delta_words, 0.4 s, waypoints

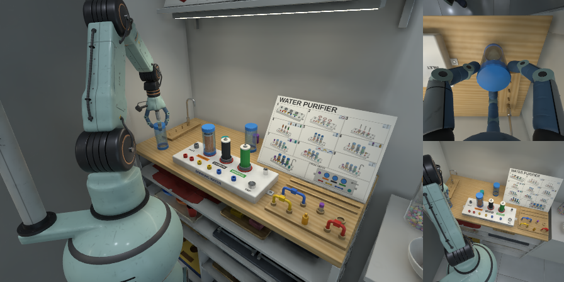R -278 463 1030, 0 100 0, -32 0 95, 54, tips 0 -34 147, 31 18 147, -31 17 147. Base. Camera 591, -3 48 88, 100 5 0

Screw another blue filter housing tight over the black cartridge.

R right 37 up 45 near 41 close 18t500523491i472484487m528485487 B500500500
